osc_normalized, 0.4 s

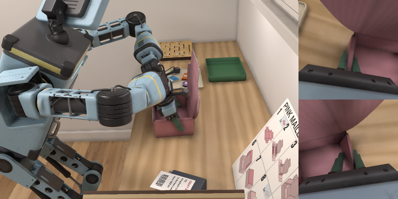R 564 -75 42, 38 3 -92, 8 -100 0, 30. L 556 135 25, 50 6 -87, 6 -100 -4, 10. Base. Camera 576 -1161 764, -10 87 -48, 99 7 -8

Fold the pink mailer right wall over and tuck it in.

[0.030, -0.037, -0.069, -0.054, -0.169, 0.002, 0.68, 0.000, 0.003, -0.002, 0.001, -0.009, -0.005, 0.87, 0.000, 0.000, 0.000]
